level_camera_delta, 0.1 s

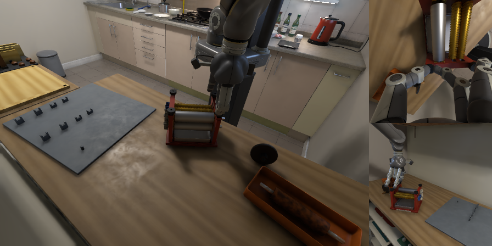R 131 315 453, 0 100 -1, 11 1 99, 6, tips 0 -13 171, 30 114 166, 0 16 177, -30 112 167. Base. Camera 480, 4 65 76, 100 -7 0

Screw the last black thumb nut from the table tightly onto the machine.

R504502498501500499494t500510495i500503498m500480490r500504498 B500500500
